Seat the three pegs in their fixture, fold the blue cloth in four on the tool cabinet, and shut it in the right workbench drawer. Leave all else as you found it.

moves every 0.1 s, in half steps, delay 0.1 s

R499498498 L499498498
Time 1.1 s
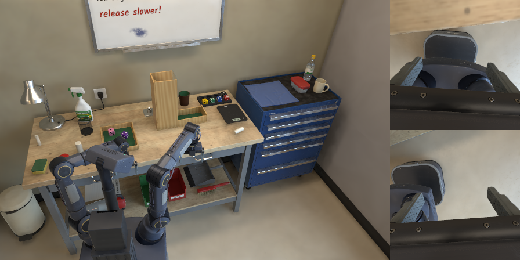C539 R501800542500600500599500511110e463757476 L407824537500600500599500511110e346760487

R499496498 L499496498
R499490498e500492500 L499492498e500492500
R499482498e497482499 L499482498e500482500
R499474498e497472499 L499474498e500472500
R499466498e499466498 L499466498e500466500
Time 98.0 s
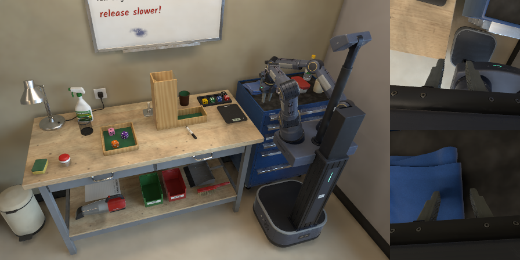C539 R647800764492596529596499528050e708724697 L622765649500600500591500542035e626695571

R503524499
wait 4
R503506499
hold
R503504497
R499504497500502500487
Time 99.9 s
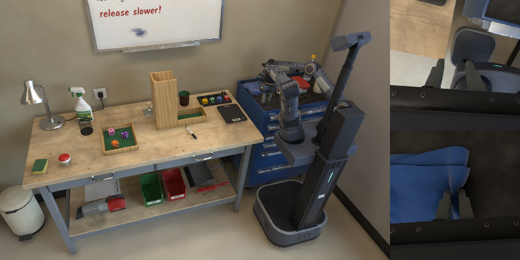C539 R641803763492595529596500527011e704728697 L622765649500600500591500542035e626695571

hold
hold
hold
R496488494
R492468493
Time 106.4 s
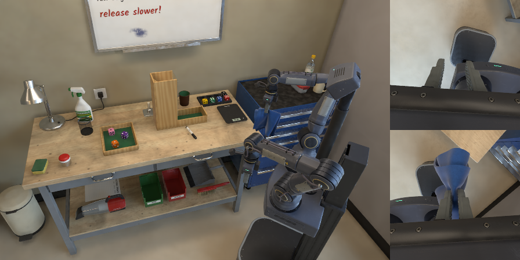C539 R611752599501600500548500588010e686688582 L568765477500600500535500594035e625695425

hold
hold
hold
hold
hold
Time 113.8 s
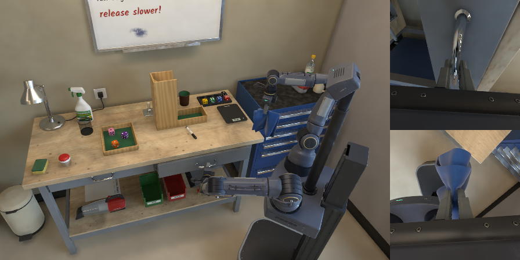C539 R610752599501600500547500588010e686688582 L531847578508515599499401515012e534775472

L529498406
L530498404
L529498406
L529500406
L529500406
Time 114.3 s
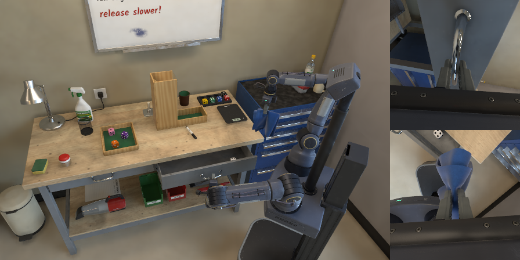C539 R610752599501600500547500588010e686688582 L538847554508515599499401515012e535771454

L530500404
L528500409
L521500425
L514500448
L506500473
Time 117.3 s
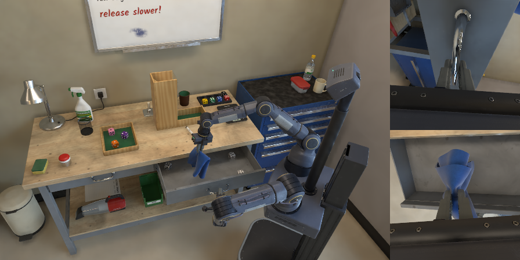C539 R509803560485599498593515533010e592725566 L546847530508514599499401514011e538767440

R488584499497506512500
R511584506495504513500
R529580511496502515500
R547568517496500515500
R558556518495500513500
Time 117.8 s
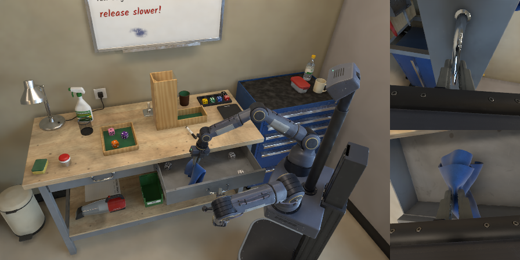C539 R511828560473596495592527529009e592727569 L546847530508514599499401514011e538767440

R567552523495500513500
R571552523496500515500
R571552523496502515500
R568550520495502513500
R566550521495500513500
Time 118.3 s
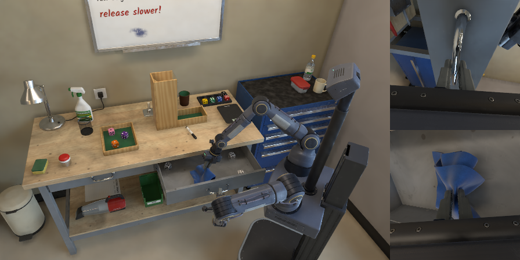C539 R527841566463592492588538527009e596724578 L546847530508514599499401514011e538768440

R568552520496500515500
R558546518497500512500
R553540516497500508500
R538526512498500505500
R527516508499500503531
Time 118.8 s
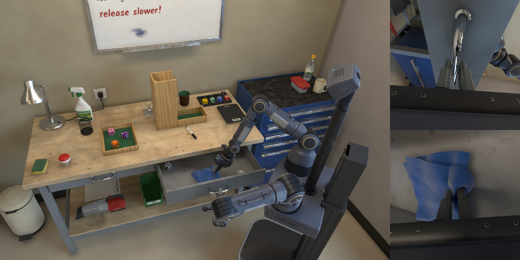C539 R542853570454588489584547526009e596728587 L546847530508514599499401514011e538767440

R517506503
hold
hold
R500500500
hold
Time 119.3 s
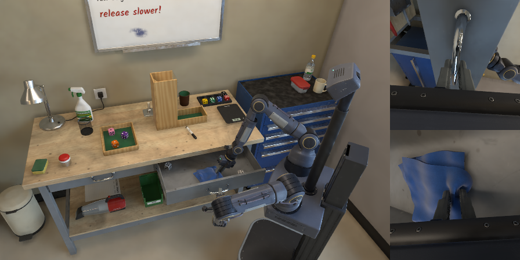C539 R545854571453588488584548526037e596729588 L546847530508514599499401514011e538768440

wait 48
R502500499
hold
hold
hold
R513496505
R526490508
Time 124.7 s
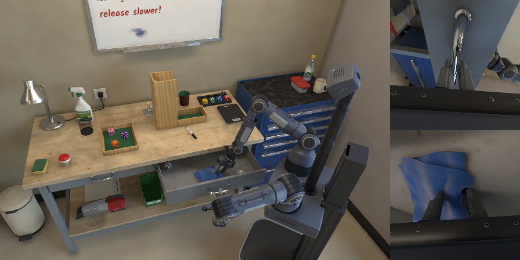C539 R545854571453588488584548526040e597729588 L546847530508514599499401514011e538767440

R536478512
R541464514
R536442512
R526426508
R522416506501500497500
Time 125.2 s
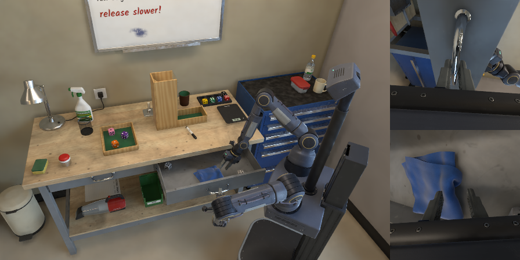C539 R555840575453588489584548526040e606717591 L546847530509514599499401514011e538768440

R527414508502500495500
R535410511502500490500
R543406514504500485500
R551404517506500480500e590432480
R556406519508500474500e590442482
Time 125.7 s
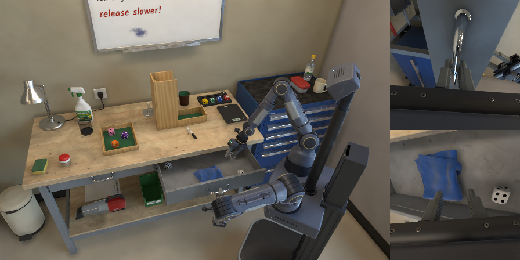C539 R564818577463592491588538527040e627698588 L546847530509514599499401514011e538768440

R560404522509500472500e592450481
R559406520509500472500
R551420517507500477500
R539440513505500482500
R521466508
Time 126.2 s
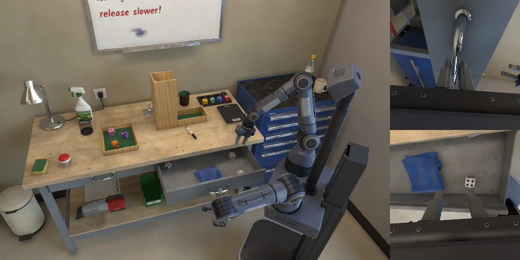C539 R577797582483598498594517529040e647688584 L546847530509514599499401514011e538768440

R508488503502500495500
hold
hold
R502498499 L496500502
L491500519
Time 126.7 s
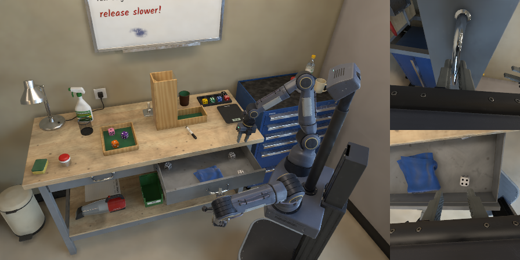C539 R578795582485599499594515529040e648688583 L546847530509514599499401514011e538768440

L483500545
L474500575500500504500
L469500593
L467500602499500503500
L468500600
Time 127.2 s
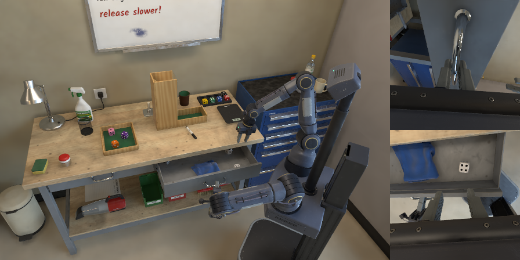C539 R578795582485599499595515529040e648688583 L540847548509514599499401514011e535771452

L469500597
L469500599499500503500
L468500600
L469500599
L470500596499500503500
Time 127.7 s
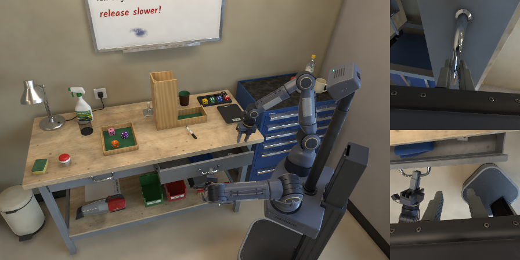C539 R578795582485599499594515529040e648688583 L532847574509513599498401513011e534776470

L470500596
L473500593
L477500580
L484500557499500503500
L491500535
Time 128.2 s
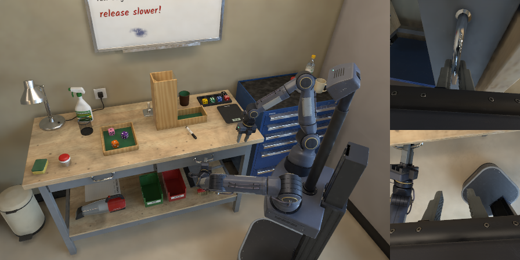C539 R578795582485599499594515529040e648688583 L525847597510513599497401513011e537781489

L497498517498500501500
L501498506
L501498506
hold
hold
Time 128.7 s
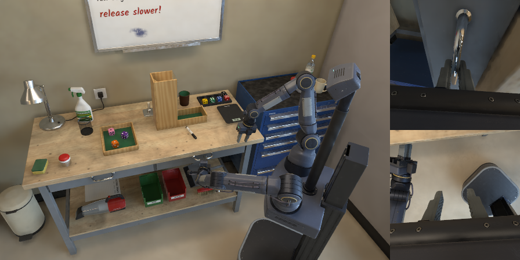C539 R578795582485599499594515529040e648688583 L524847599510513599497401513011e538782492

L502498499500500500500
hold
hold
hold
L502498499
hold
hold
hold
L502498499500500500534
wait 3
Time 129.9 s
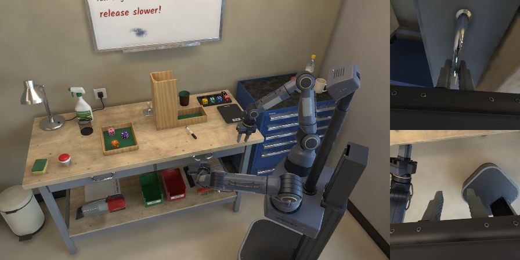C539 R578795582485599499594515529040e648688583 L524847599510513599497401513017e538782491

hold
hold
hold
L508498483499500503500
L514500459
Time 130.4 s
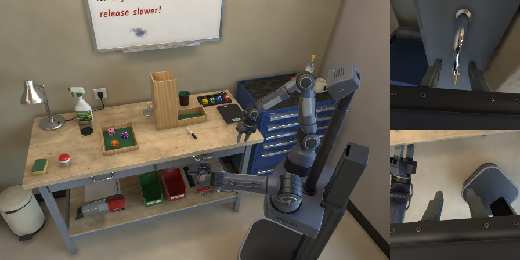C539 R578795582485599499594515529040e648688583 L524847599510513599497401513045e537781490

L519500439
L521498434
L523496433
L523498433
L518498451
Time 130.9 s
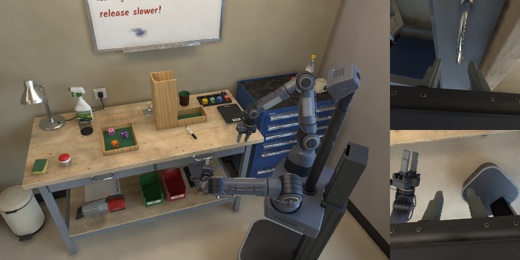C539 R578795582485599499594515529040e648688583 L529847583509514599498401514045e534778475

L510498478
hold
L500500500
hold
hold
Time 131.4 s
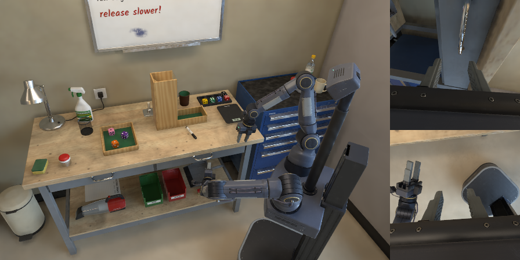C539 R578795582485599499594515529040e648688583 L531847578510514599498401514045e534777473

hold
hold
hold
hold
hold
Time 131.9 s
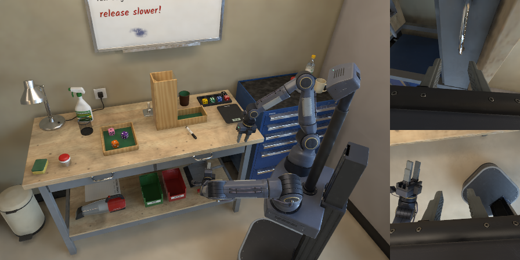C539 R578795582485599499594515529040e648688583 L531847578510514599498401514045e534777473

hold
hold
hold
hold
hold
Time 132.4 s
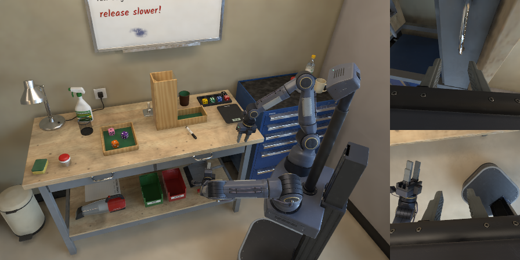C539 R578795582485599499594515529040e648688583 L531847578510514599498401514045e534777473

done
